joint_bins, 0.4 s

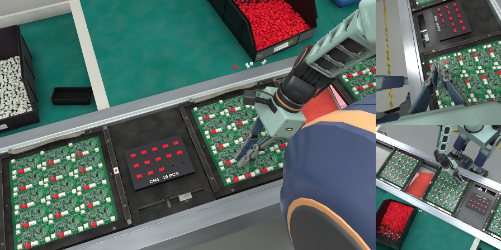R joints -8 29 4 119 41 43 51, 404 210 83, -14 46 -88, 96 29 1, 8. Torso joints 276. Base. Camera -141 300 898, 62 4 -78, -1 -100 -6

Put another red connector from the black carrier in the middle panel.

155 130 121 134 126 140 97 10 128 128 128 128
